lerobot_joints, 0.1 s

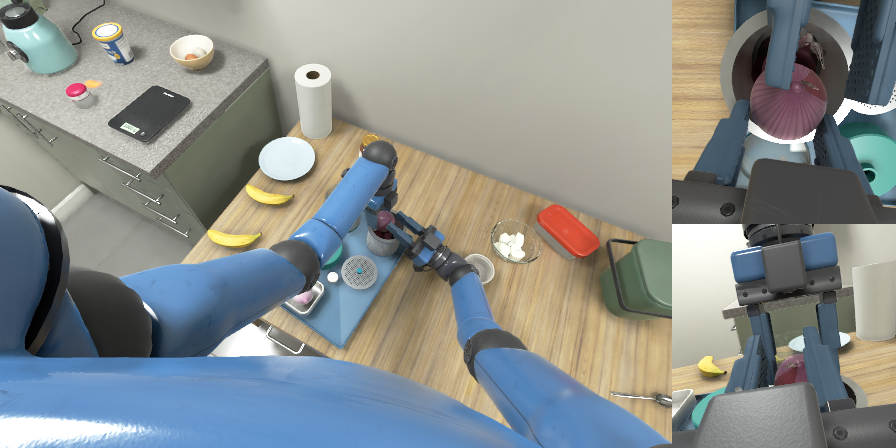R joints 1 19 34 115 -82 -133, 548 -22 174, 38 89 24, 92 -39 1, 32. L joints -18 30 63 7 -93 -95, 579 26 136, -4 -11 -99, -92 39 0, 55. Torso joints 768. Base. Camera 95 17 917, 48 13 -87, 26 -97 0
{"right_j1.pos": 0.8, "right_j2.pos": 18.9, "right_j3.pos": 34.0, "right_j4.pos": 114.8, "right_j5.pos": -81.7, "right_j6.pos": -132.5, "right_grip.pos": 34, "left_j1.pos": -17.9, "left_j2.pos": 30.4, "left_j3.pos": 62.7, "left_j4.pos": 7.1, "left_j5.pos": -93.4, "left_j6.pos": -94.8, "left_grip.pos": 58, "t1.pos": 768.2, "forward.pos": 0.0, "left.pos": 0.0, "turn_left.pos": 0.0}

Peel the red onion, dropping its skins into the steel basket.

{"right_j1.pos": 0.8, "right_j2.pos": 19.0, "right_j3.pos": 33.9, "right_j4.pos": 114.8, "right_j5.pos": -81.8, "right_j6.pos": -132.6, "right_grip.pos": 49, "left_j1.pos": -17.9, "left_j2.pos": 30.3, "left_j3.pos": 62.8, "left_j4.pos": 7.1, "left_j5.pos": -93.4, "left_j6.pos": -94.8, "left_grip.pos": 48, "t1.pos": 768.2, "forward.pos": 0.1, "left.pos": -0.1, "turn_left.pos": 0.0}
